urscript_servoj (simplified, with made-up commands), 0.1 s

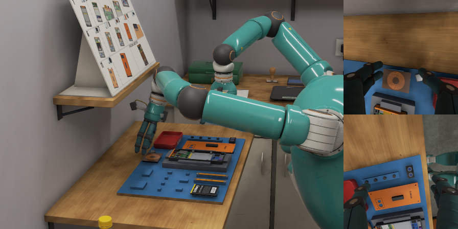R joints -25 146 69 117 -57 75 77, 386 -145 981, 0 0 -100, -99 17 0, 126, tips 0 -75 146, 12 74 147, -12 74 147. L joints 124 35 -83 74 -96 93 -23, 611 38 944, 26 21 -94, 5 -98 -20, 75, tips 0 47 146, 12 -46 147, -12 -46 146. Torso joints 393. Base. Camera 89 1681 1602, 24 -92 -30, -97 -25 -2
right: servoj([-0.4299, 2.5529, 1.2023, 2.0432, -0.9881, 1.3129, 1.3492])
right: rq_move(0)
right: set_thumb([0.000, -0.075, 0.146])
right: set_index([0.012, 0.074, 0.147])
right: set_middle([-0.012, 0.074, 0.147])
left: servoj([2.1719, 0.6120, -1.4422, 1.2901, -1.6681, 1.6262, -0.4090])
left: rq_move(103)
left: set_thumb([0.000, 0.047, 0.146])
left: set_index([0.012, -0.046, 0.147])
left: set_middle([-0.012, -0.046, 0.146])
set_torso([0.393])
set_base([0.000, 0.000, 0.0000])

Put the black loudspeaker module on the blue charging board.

left: servoj([2.1683, 0.6152, -1.4431, 1.2969, -1.6699, 1.6237, -0.4054])
left: rq_move(104)
set_base([0.000, 0.000, 0.0001])
